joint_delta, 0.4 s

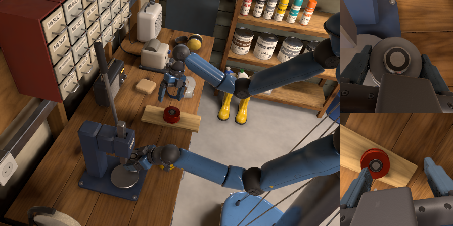R joints 2 41 76 20 -112 -127, 664 -167 180, 8 31 -95, 71 65 27, 94. L joints -4 24 74 10 -51 -12, 745 141 77, 73 -18 -66, -24 -97 0, 84. Torso joints 746. Camera 502 807 1084, 11 -69 -71, -97 -23 7

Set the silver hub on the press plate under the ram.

R504488501580503656500 L516509469390546643490
